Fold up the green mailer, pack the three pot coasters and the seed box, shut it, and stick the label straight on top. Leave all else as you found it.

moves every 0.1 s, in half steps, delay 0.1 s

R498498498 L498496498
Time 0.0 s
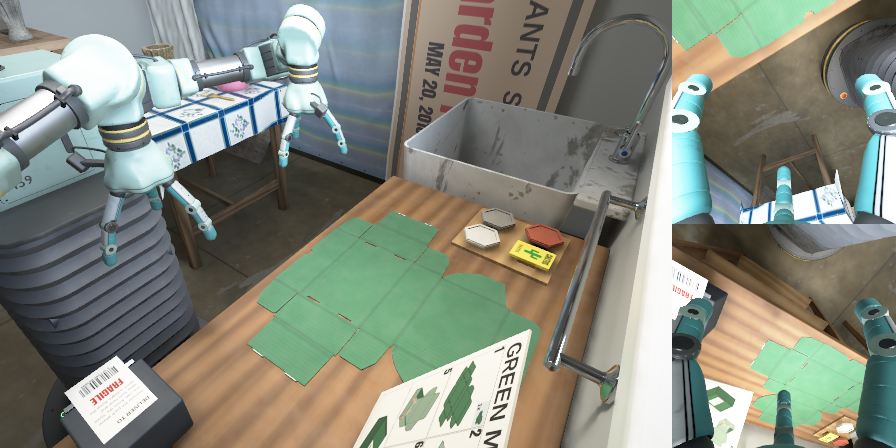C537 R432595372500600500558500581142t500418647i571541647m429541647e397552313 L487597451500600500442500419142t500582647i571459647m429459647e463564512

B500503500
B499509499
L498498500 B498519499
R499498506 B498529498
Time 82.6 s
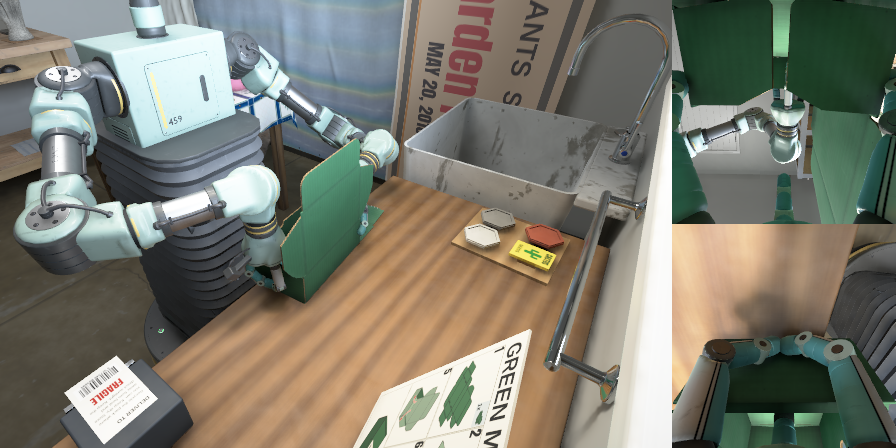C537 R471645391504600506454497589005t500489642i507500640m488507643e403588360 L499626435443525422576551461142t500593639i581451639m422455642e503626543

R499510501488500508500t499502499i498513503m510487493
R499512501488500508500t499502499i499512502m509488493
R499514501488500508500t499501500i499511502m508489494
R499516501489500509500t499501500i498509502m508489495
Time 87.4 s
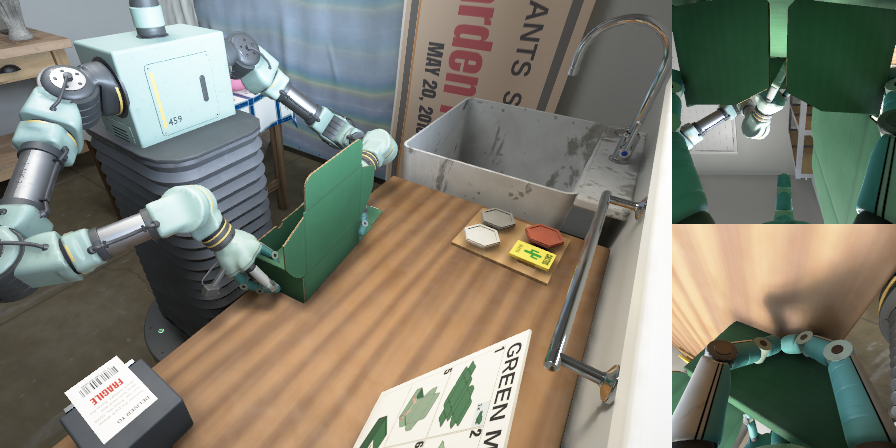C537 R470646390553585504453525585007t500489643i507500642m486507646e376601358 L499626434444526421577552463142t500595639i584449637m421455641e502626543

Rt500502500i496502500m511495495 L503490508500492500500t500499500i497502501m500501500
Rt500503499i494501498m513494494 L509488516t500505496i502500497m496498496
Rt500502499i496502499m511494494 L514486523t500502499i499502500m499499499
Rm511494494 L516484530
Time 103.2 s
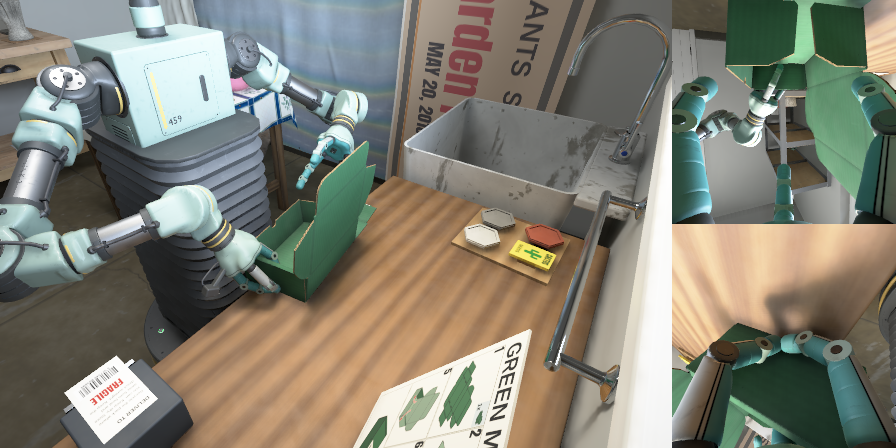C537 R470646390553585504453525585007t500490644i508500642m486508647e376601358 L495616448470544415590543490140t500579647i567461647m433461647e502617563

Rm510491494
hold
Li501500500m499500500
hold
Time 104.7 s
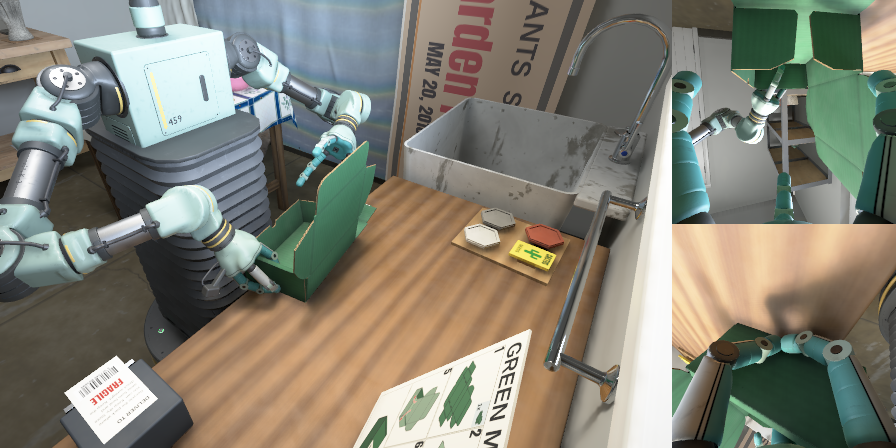C537 R470646390553585504453525585006t500490644i508500642m486508647e376601358 L496617451468542415589543488142t500591642i577455642m423455642e501617566

L513506506493508507500t500507494i507496494m493496494
L514508499492510509500t500502498i502499498m498499498
L515508492491510510500t500508494i508495494m492495494
L515510484489512512500t500503497i504498497m496498497
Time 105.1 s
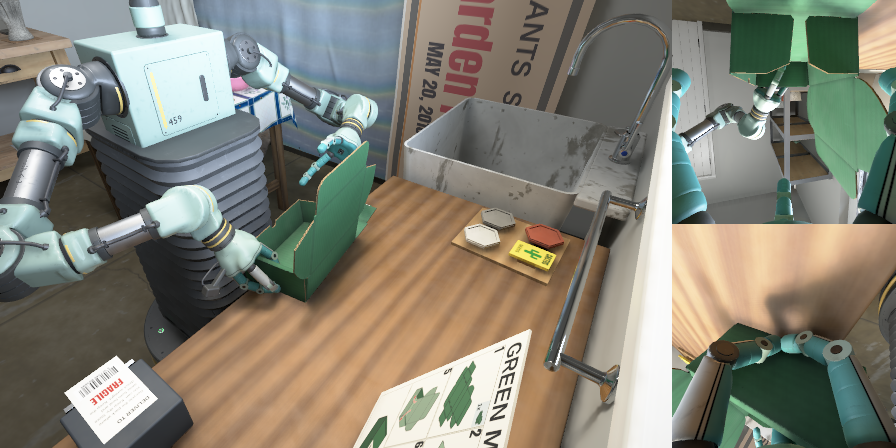C537 R470646390553585504453526585007t500490644i508500642m486508647e376601358 L498618452464538415587546483142t500597637i583452638m417452638e500618566

L514512478489512512500t500509493i509495494m491495494
L511512472489512512500t500502498i503499498m498499498
L508514470491510510500t500508493i508496494m492496494
L502514464492510509500
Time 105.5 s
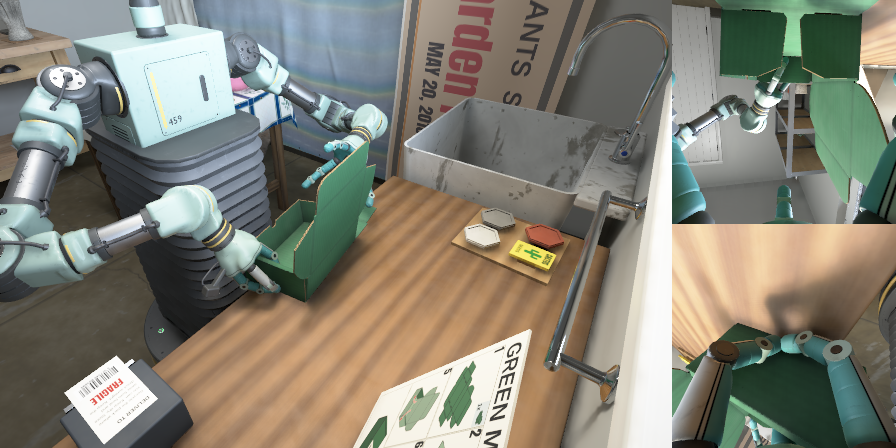C537 R470646390553585504453525585006t500490644i508500642m486508647e376601358 L500620449456531416583550476142t500604632i590448633m410448633e500621562

L493516459t500505496
L484518451
L477518448499502501500i501499499m499499499
L473518446
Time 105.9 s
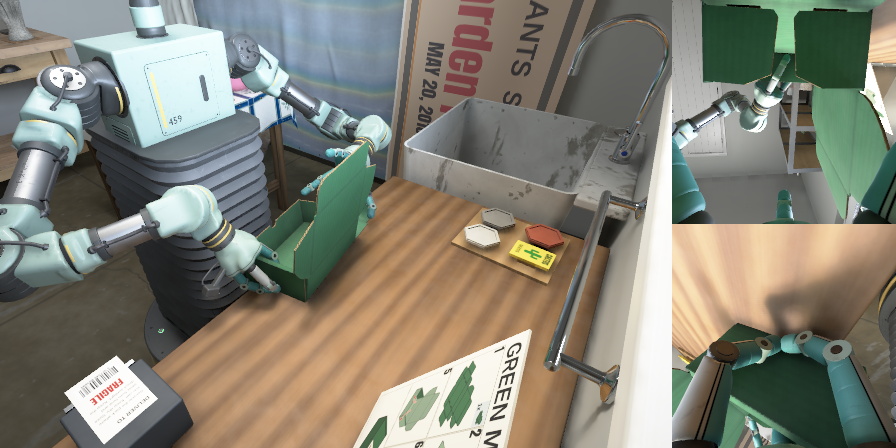C537 R470646390553585504453526585006t500490644i508500642m486508647e376601358 L500623443452527417580552470142t500609627i595446629m405446629e500624555

L471518448
L472518454t500496503i496502503m504502503
L480512469t500488510i488507508m512507508
L489506485i489506508m511506508
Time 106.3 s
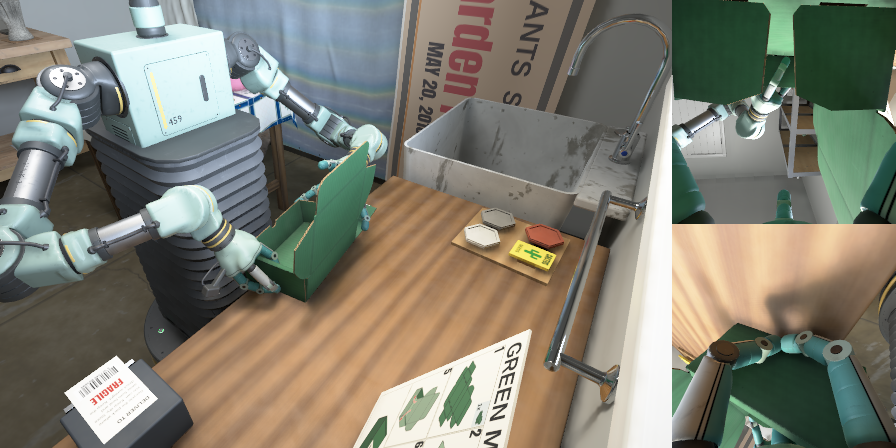C537 R470646390553585504453526585006t500490644i508500642m486508647e376601358 L496626435451526417580552470142t500607629i593446631m407446631e500627548

Lt500501499i499500501m500500501
Rm511490492 L499498501t500500499i497503504m501501502
Rt500505497i492502497m513489491 L499498504t500495502i490507508m507504505
Rt500503498i494503499m510491493 L502498507t500492505i486509510m512507508
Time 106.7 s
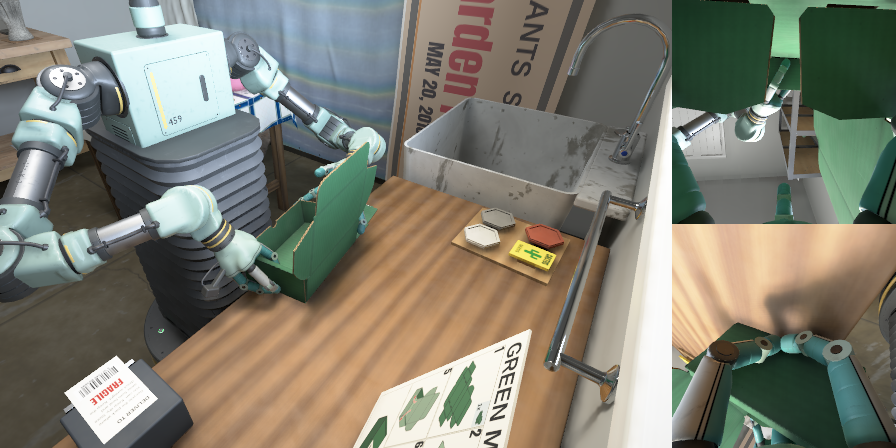C537 R470646390553585503454526585007t500489644i508500642m486507646e376601358 L495626434451527417580552470142t500603632i590448633m413450636e500628547

Rt500504498i493503498m512490492 Lt500489506i485509509m513507506
Rt500506497i492502497m513490491 Lt500488507i485510508m513507505
Rt500507496i490501496m515489490 Lt500487508i485510508m512507505
Lt500488508i487510508m509505504
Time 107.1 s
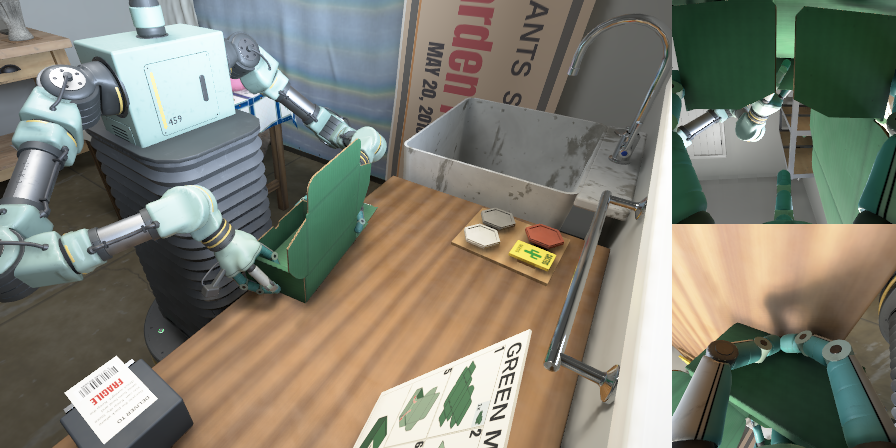C537 R470646390553585503454526585007t500489644i508500642m486507646e376601358 L496626435451527417580552470142t500595637i580452639m429459644e500628547

Lt500492506i491508506m502501502
Lt500494504i495507505m496498499
Lt500496502i496506503m493496497
Lt500496502i497506503m493496497
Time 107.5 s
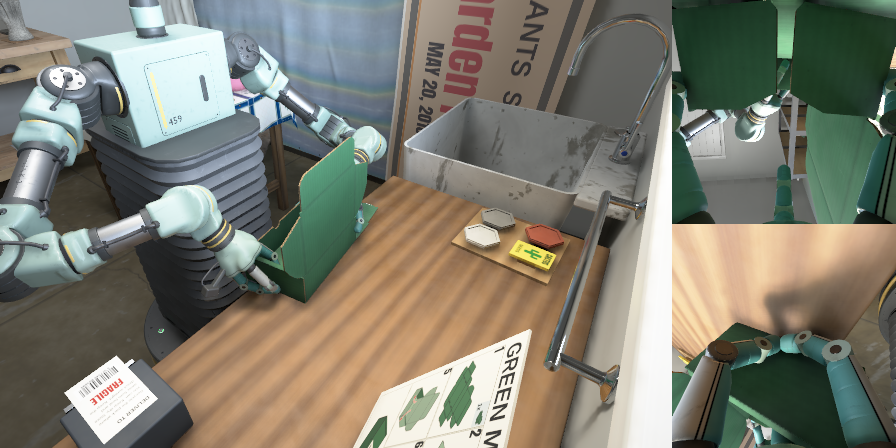C537 R470646390553585503454525585006t500489644i508499642m486506646e376601358 L496626435452527417580552470142t500594639i581451639m431460646e500628548

Lt499497502i497505503m493496497
Lt499497502i498505503
Rt500508496i489501495m516489489 Lt500498501i498504502m496498498
R499496501503494497500t500509496i488500495m517488489 Lm497498498
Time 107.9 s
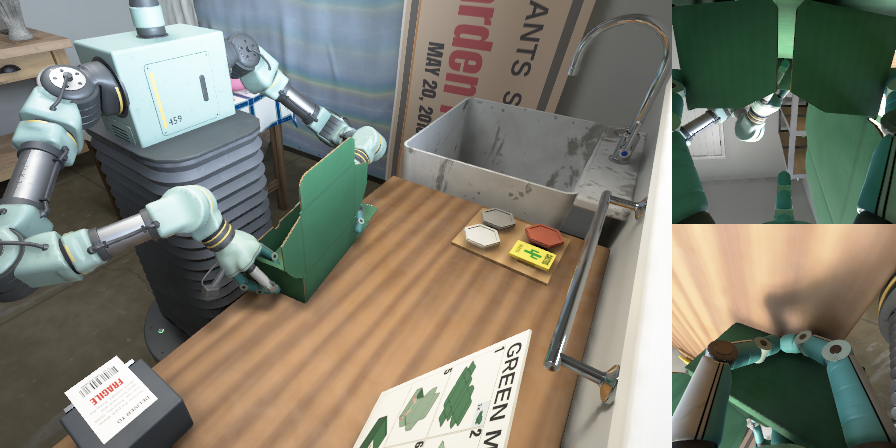C537 R470646390553585503454525585006t500489644i507499642m486506646e376601358 L496626435452527417580552470142t500595639i582452639m424456643e500628548

R497496500504488496500 Li497503502
R497496497505486494500i488500494m518488488
R499498499505488491500
R497500500t500509495i488498493m519490488
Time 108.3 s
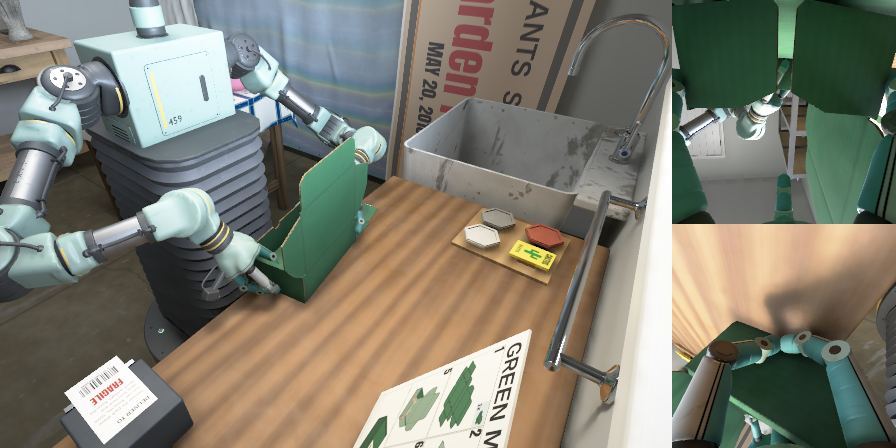C537 R470646390554584507451525583006t500489644i507500643m486507646e374601358 L496627435452527417580552470142t500596638i582452638m422455641e500628548

R499502501 Lm499500500
R497504503
R497506503503498500500
R497508503503498500500
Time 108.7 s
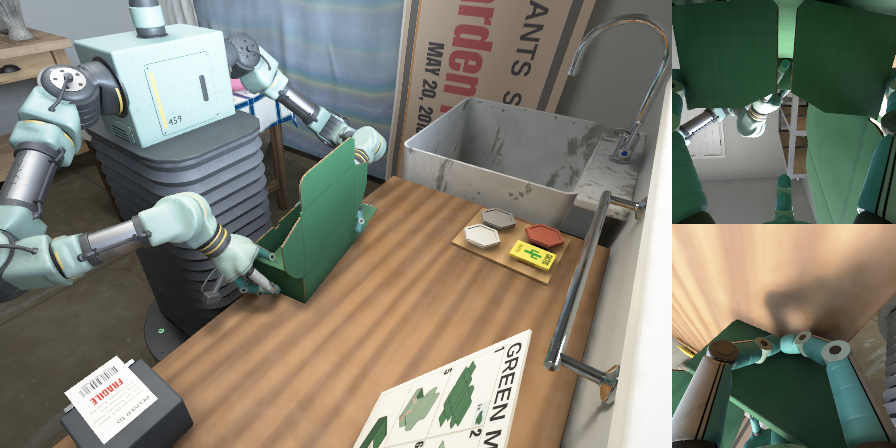C537 R470646389556582509449525582006t500490644i507500642m485507647e372601358 L496626435452527417580552470142t500596638i582452639m420454641e500628547

R499510501
hold
hold
hold
hold
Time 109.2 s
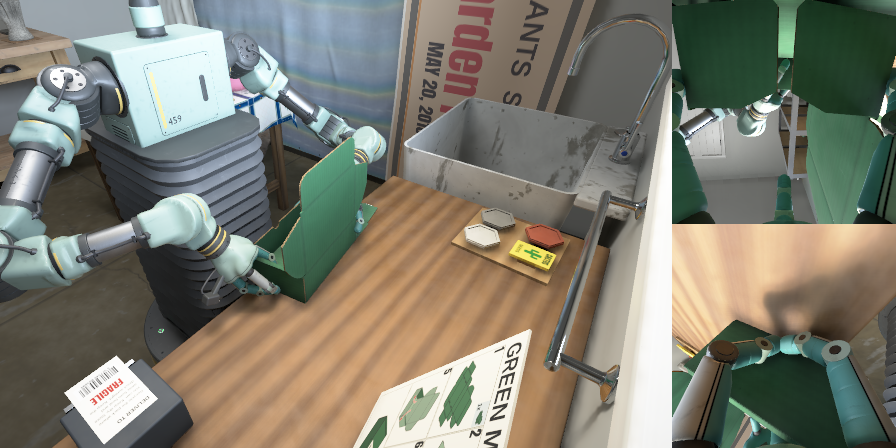C537 R470646389556582510449525582006t500490644i506499642m485506647e371601358 L496626435452527417580552470142t500596638i582452639m420454641e500628547

hold
R499510501501498499500
R499512501
R499514501503496497500
R499516501504496498500
R497516503505496497500
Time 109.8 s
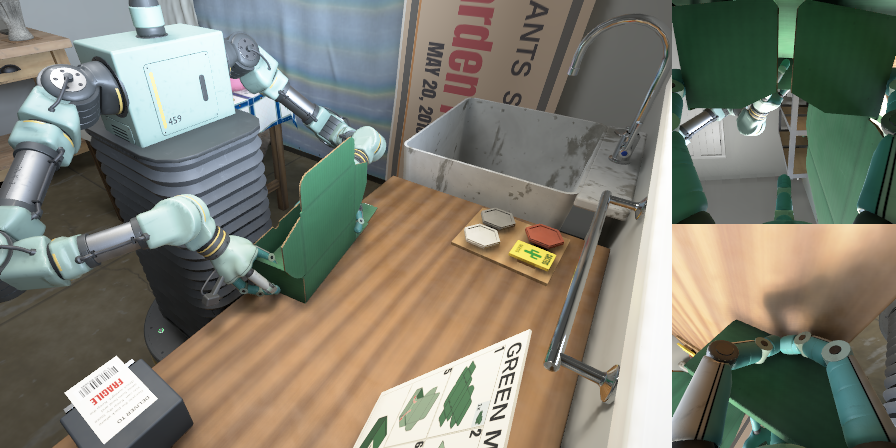C537 R470646389557581510449525582006t500490644i506499641m485506647e371602358 L496626435452527417580552470142t500596638i582452639m420454641e500628547

R497518503
R497520503505496497500
R499522501
hold
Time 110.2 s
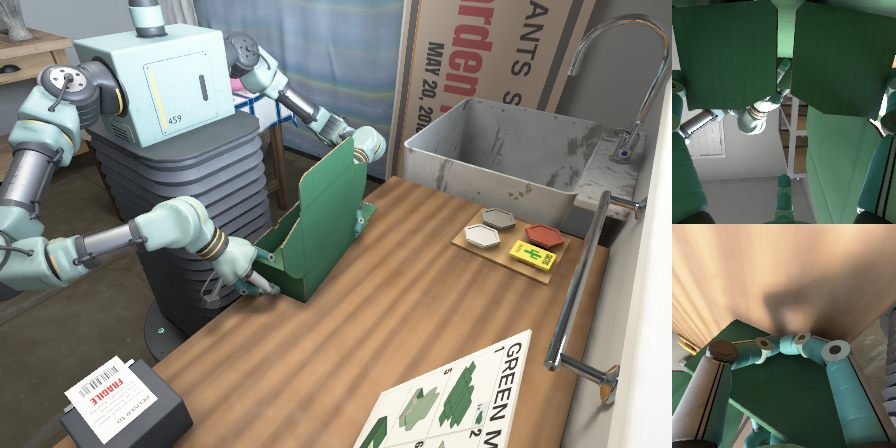C537 R470647389558581512449525582006t500490644i506499641m484506646e370602359 L496626435452527417580552470142t500596638i582451639m420454641e500628547

hold
hold
Ri490499495
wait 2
R499524501
R499526501
R499528501
R499532501501498496500
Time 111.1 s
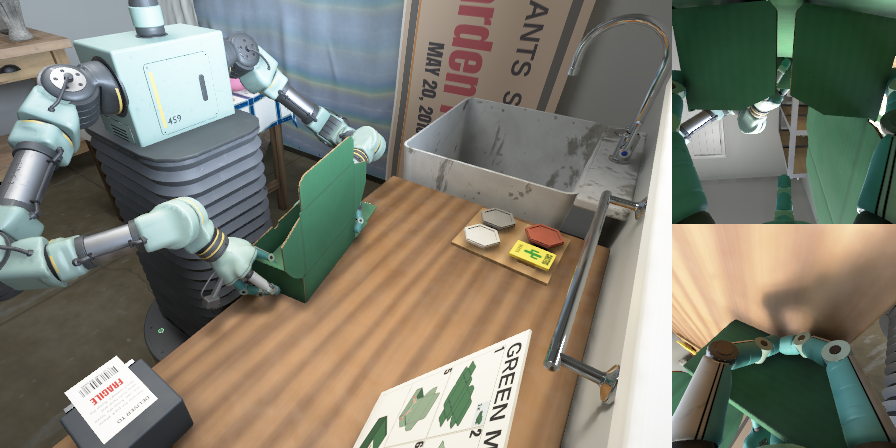C537 R470647389558581512448525582006t500490644i506499641m484506646e370602359 L495626435452526417580552470142t500595638i581451639m420454641e500628547

R499534501
R499536501
R499538501
R499540501
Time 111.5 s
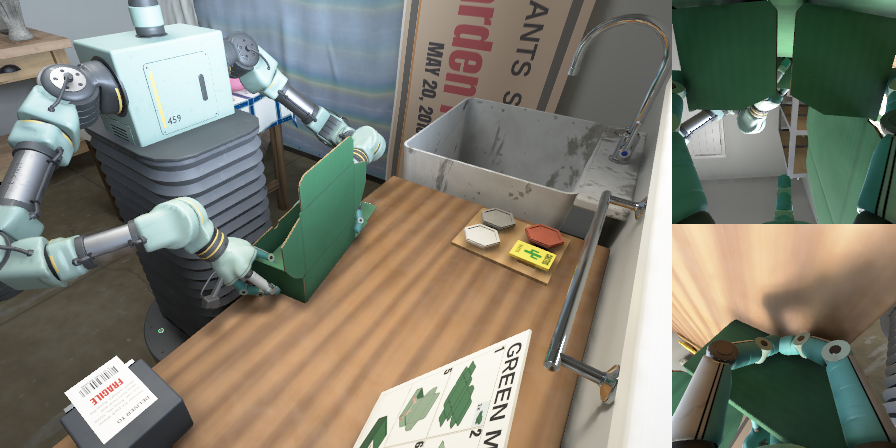C537 R470647390558580512449525582006t500490644i505498641m484505646e370602359 L495626435452526417580552470142t500595638i581451639m420454641e500628547

R499540501501498496500
hold
R499540501
hold
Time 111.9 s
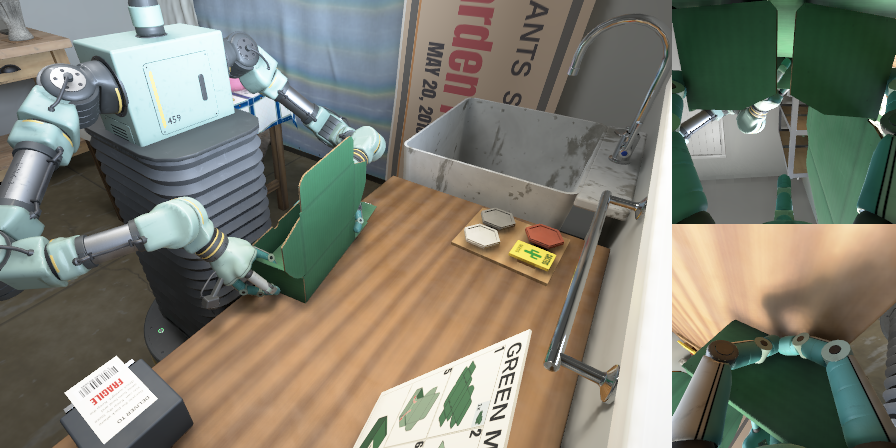C537 R470647390558580512448525582006t500489644i505498640m484505646e370603359 L495626435452526417580552470142t500595638i581451639m420454641e500628547

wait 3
R499542501
R499544501500498494500
R499546501
R499548501498498493500
R499550501498500493500
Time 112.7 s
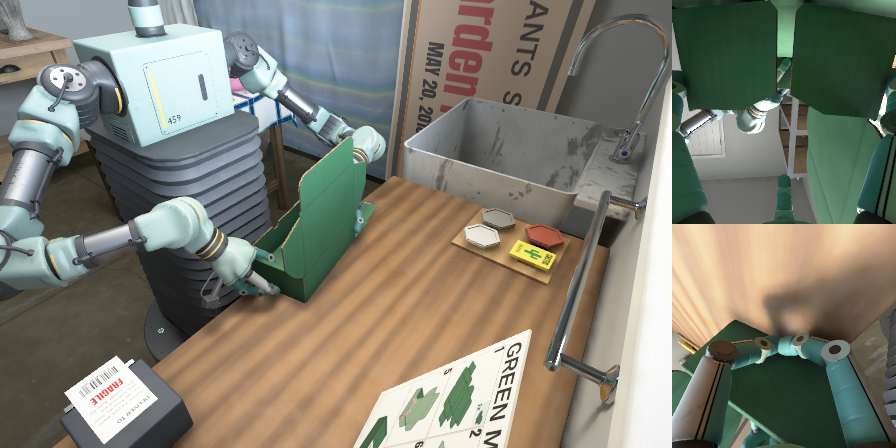C537 R470647390559580511449527582006t500489644i505498640m484505646e370603359 L495626435452526417580552470142t500595638i581451639m420454641e500628547

hold
R499550501
hold
hold
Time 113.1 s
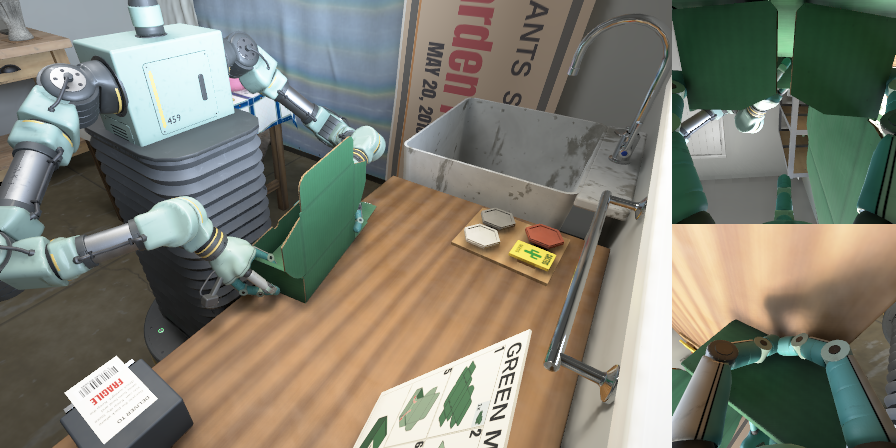C537 R470647390559580509449529581006t500489644i504497640m483504646e370603359 L495626435452526416580552470142t500595638i581451639m420454641e500628547

R501550501
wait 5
R501548501t500508496i494500498m519493490
R501546501503500497500t500503499i501504502m512497495
R501544501501500499500t500496502i509509506m504502500
R501540501t500495502i512510507m501503501
R501532501501500501500i514512508m501504501
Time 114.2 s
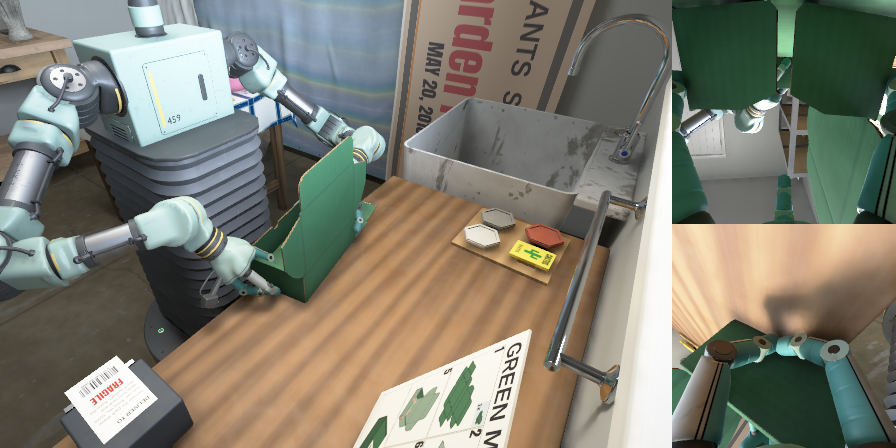C537 R469647390559580508450529581008t500487645i504497640m483504646e370603359 L495626435452526417580552470142t500595638i581451639m420454641e500628547

R503524503500500503500i517515509m502504500
R506516502500502506500i520517510m504504499
R504510504500502506500i523520511m505504499
R503504505501504508500i524521511m506504499
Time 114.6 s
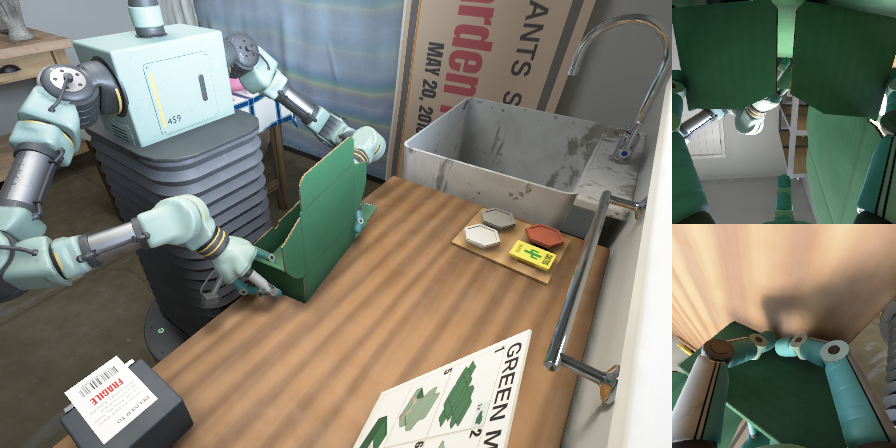C537 R470648390558581508449528582012t500483646i504497639m481506647e371603359 L496626435452526417580552470142t500595638i581451639m420454641e500628547

R500498506501504508500i525523510m505503499
R499494507499504510500i524523509
R496492507499504510500i524524508m500499500
R493494507t500499500i523523507m499497500
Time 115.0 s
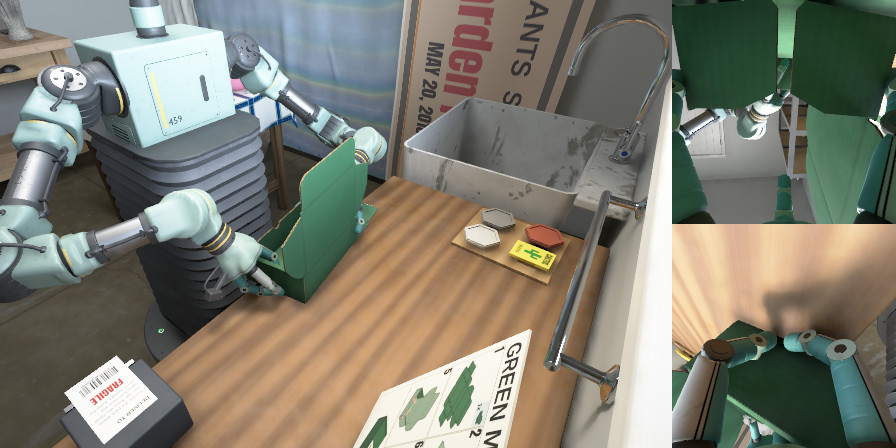C537 R471646389554584506450526582015t500483646i511504644m486512646e375601358 L496627435451526417580553470142t500595638i582452639m420454641e500628547

R495498506i522521506m498497500
hold
R495506503t500501500i510509504m501499500
Rt500506498i495496498m507496497
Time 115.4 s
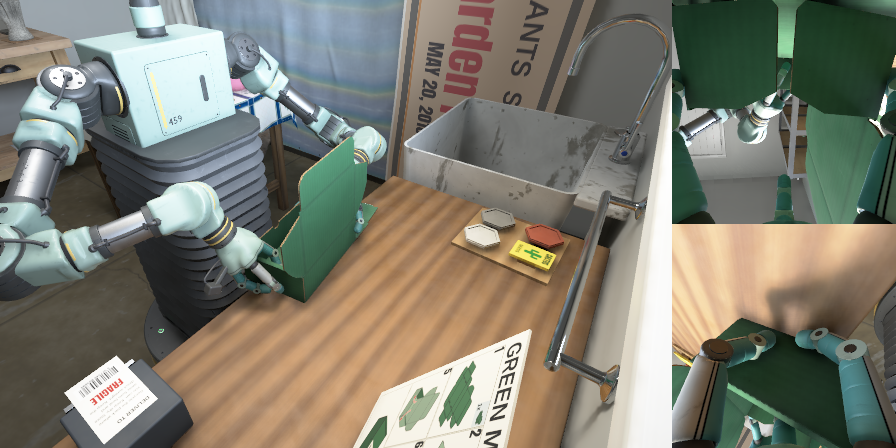C537 R471644390552586505450526583023t500482647i518512647m485509646e377600358 L496626435451526417580552470142t500595638i582452638m420454641e500628547

Rt500511495i486490493m513492493
Rt500514493i483489490m516491490
Rt500510495i488492493m512494493
Rt500507497i490495495m511495495
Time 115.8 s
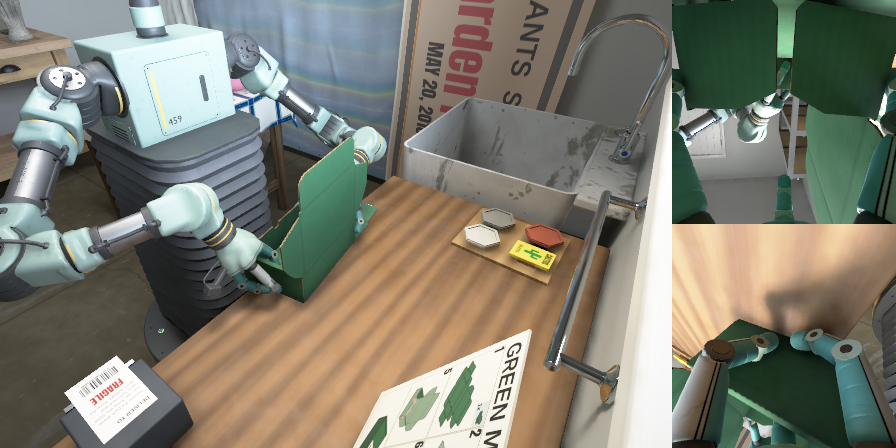C537 R470645390551586505450525583015t500485645i514508645m487506645e377600358 L496626435451527417580553470142t500595638i582452638m420454641e500628547

R499498501502500504500t500504499i494497497m507497497
R499498501505500507500t500497501i501501500m500502500
R501496501506500514500t500492501i506505501m494506501
R503494500508500518500t500493501i506506502
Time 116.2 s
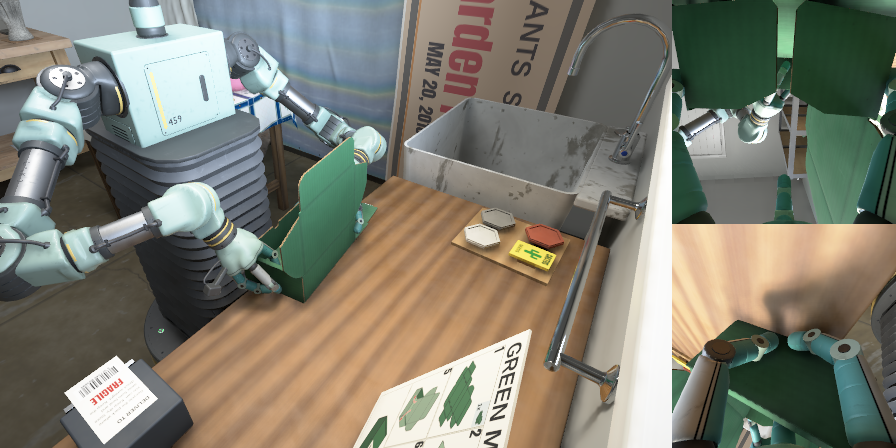C537 R470645390549587506450523583015t500484646i513506644m486507646e377600358 L496626435451527417580553470142t500595638i582452638m420454641e500628547

R504490498508500521500t500490501i509507502m492506501
R503490500508500521500i508506502m495503501
Rt500497500i508506502m497501500
R499494501503500508500t500501500
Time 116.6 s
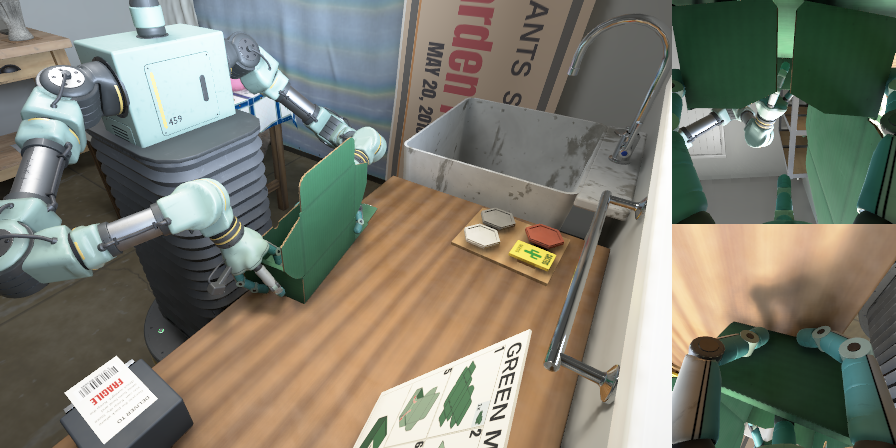C537 R471645390542591509448516584033t500474647i520512646m479513647e382597357 L496626435451526417580553470142t500595638i582452638m420454641e500628547

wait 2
Ri503501501
Ri502500501
hold
Ri501500501
R500498500501500501500t500495500i506502501m496502500
R500492497506500508500t500494500i507503500m495503500
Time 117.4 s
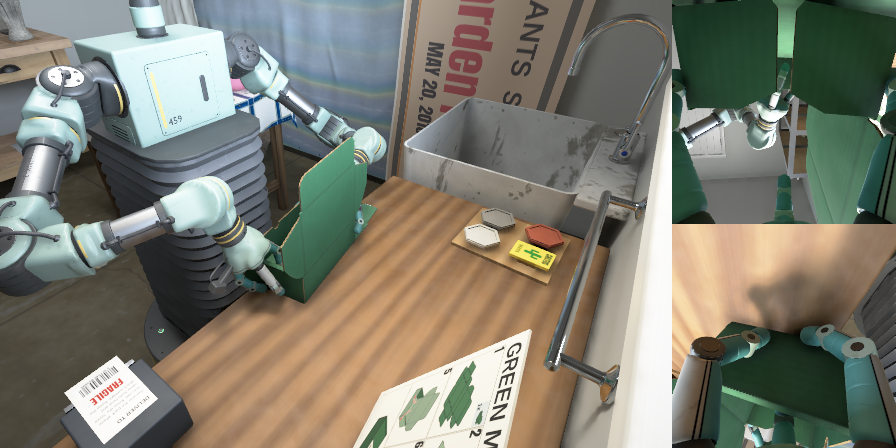C537 R471644390538592510447512584036t500475647i523514647m478513646e383596357 L496626435451526417580553470142t500595638i582452638m420454641e499628547

R500486494511500518500i508503500
R498482493517500526500
R498476493520500529500t500499500i502501500
R500456494521498524500i498499500
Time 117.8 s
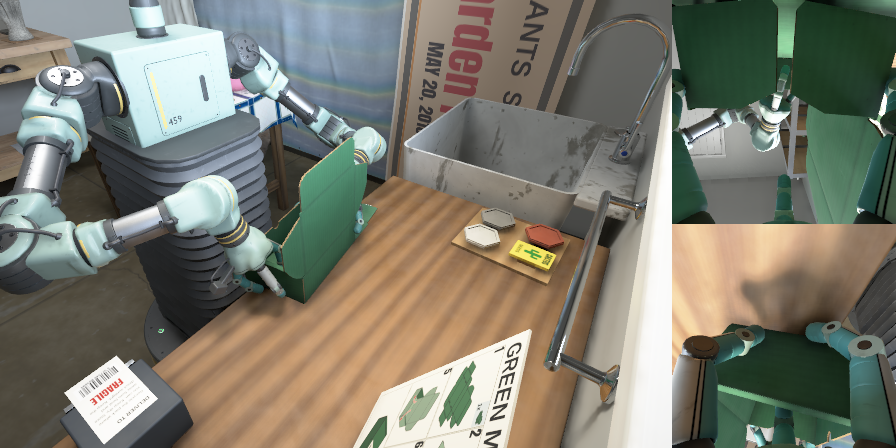C537 R470643389532594514447505585048t500469647i530517647m473515646e386594357 L496627435451526417580553470142t500595638i582452638m420454641e499628547

R500436494522498520500i496498500
R501416496529498510500t500504499i495498498m504498499
R500410497538498502500t500502500i496499500m502499500
R500416500550498488500t500505499i493496498m506497499
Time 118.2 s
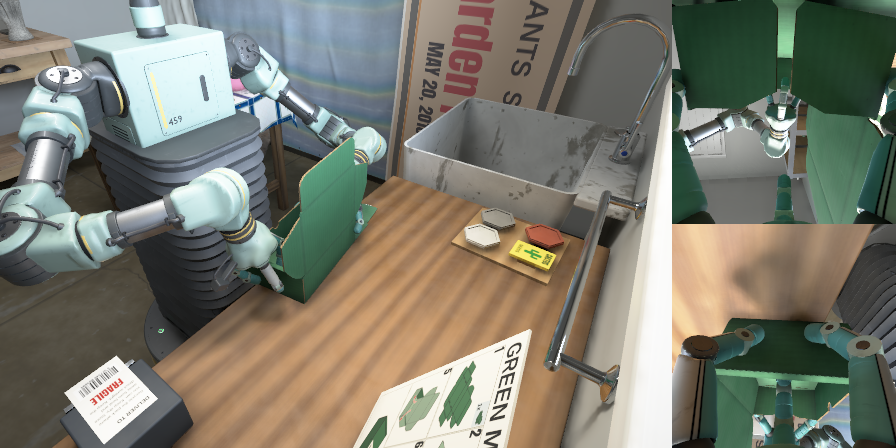C537 R470637389521595524447491584047t500469647i528516647m473515646e390589356 L496627435451526417580553470142t500595638i582452638m420454641e499628547

R499430501558498477500t500501501i499499501m501499501
R499448504562500469500t500505499i494496498m506496498
R502462507564500464500t500512496i486492494m515492494
R505476510564500464500t500503499i496498499m504498499
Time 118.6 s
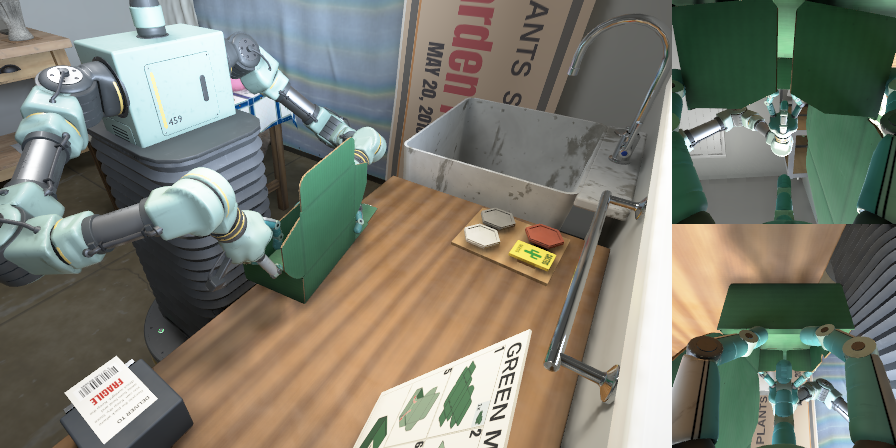C537 R471625389526585546445473579038t500473646i523513646m477513646e386590356 L496626435451526417580553470142t500595638i582452638m420454641e499628547

R508490512566500462500t500507498i492495497m508495497
R508504515563502465500t500495503i506504504m493504504
R508516515555502468500
R504528511540502476500
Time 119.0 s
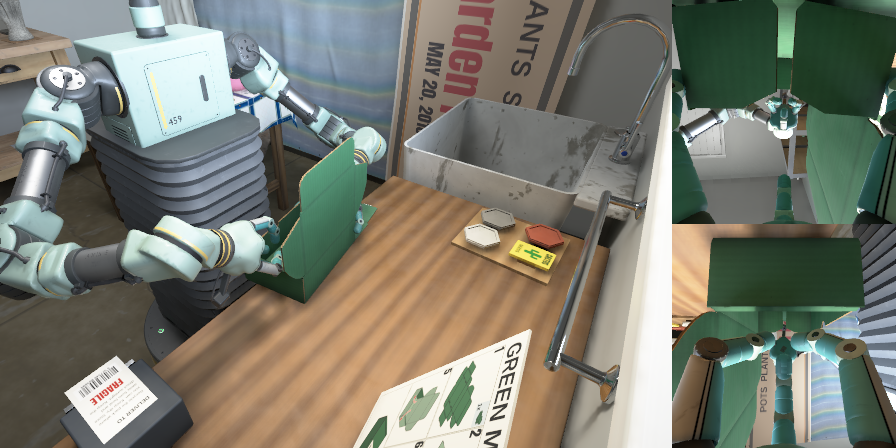C537 R472621392540555573437458566019t500481644i515508643m486508643e380601359 L496627435451526417580553470142t500595638i582452638m420454641e499628547

R502536507
R500538506511500494500
R500536503
R497532503
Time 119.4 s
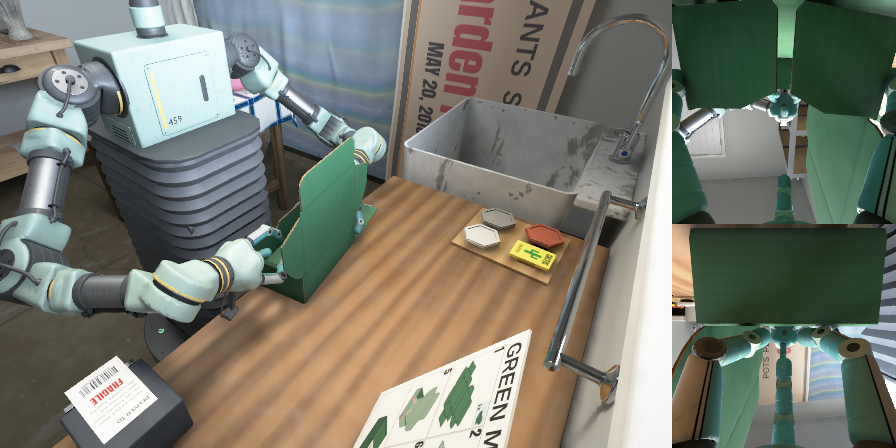C537 R473626393545538581434454559032t500476647i520512646m480512647e378609363 L496626435451526417580553470142t500595638i582452638m420454641e499628547

R499536504i504498501
R499536504i505498501
R496534504t500497500
Rt500496501i509494501
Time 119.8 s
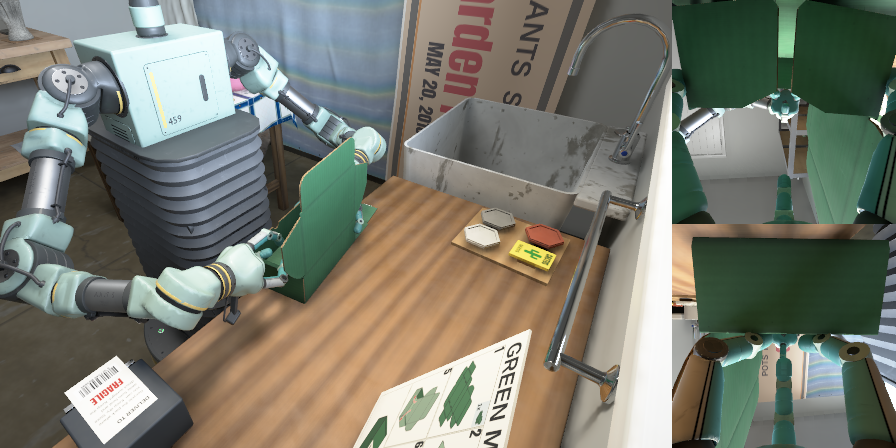C537 R473627393545536581432455558029t500478646i515517646m479512647e379610363 L496626435451526417580552470142t500596638i582452639m420454641e499628547

Rt500494502i511492502
Rt500493502i512491502
Rt500492502i514491502
Rt500492503i515490503
